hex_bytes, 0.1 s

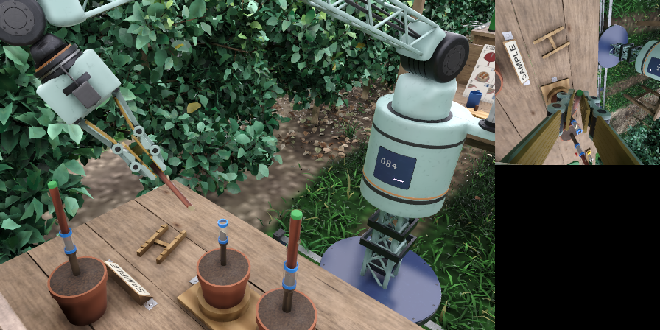R -188 416 696, 55 83 4, 72 -50 48, 14. Base. Camera 698, 1 51 86, 100 -2 0

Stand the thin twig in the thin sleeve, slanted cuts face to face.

77C87D7A381F8A7910F2D800800800
